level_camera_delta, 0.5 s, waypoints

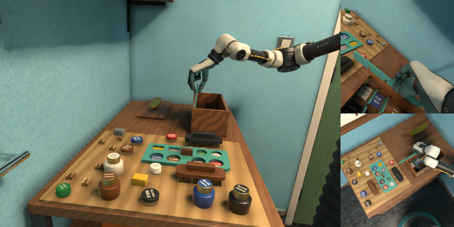R 126 218 983, -2 100 1, -100 -2 3, 1, tips 15 38 125, 23 55 125, 6 53 125, -10 43 56, -22 42 51. Base. Camera 395, 2 32 95, 100 -5 0

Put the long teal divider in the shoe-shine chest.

R499501500500500500499t500508498i500497498m500494497r500500500l500500500 B473504447
